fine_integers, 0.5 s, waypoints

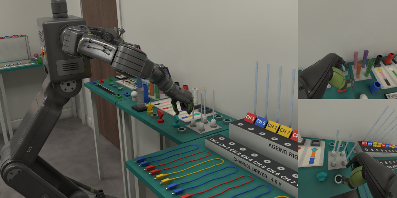R 431 -288 847, 11 25 -96, 91 -41 0, 19, tips 16 23 124, 15 70 125, 7 43 74, -10 40 66, -21 39 60. L 460 319 945, 15 -48 -86, -95 -30 0, 21, tips 15 -21 124, 15 -72 125, 6 -43 74, -9 -40 66, -21 -39 60. Base. Camera -184 -1518 1352, 34 89 -31, 93 -37 -6
43143,-28784,84746,-24956,-16170,-3436,1872,1551,2322,12429,1499,7042,12535,669,4344,7382,-988,3976,6564,-2118,3881,5983,46018,31932,94496,22325,-16339,6017,2144,1530,-2143,12427,1532,-7235,12520,642,-4340,7374,-948,-4023,6618,-2093,-3872,5980,0,0,0

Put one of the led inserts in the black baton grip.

49169,-32793,81792,-22865,-16572,-5271,1942,1540,2341,12427,1481,7072,12533,665,4354,7373,-992,3985,6509,-2091,3872,5991,46052,31931,94490,22402,-16326,5951,2125,1526,-2154,12428,1530,-7203,12516,640,-4388,7353,-951,-4030,6625,-2072,-3865,5978,11,-13,-5
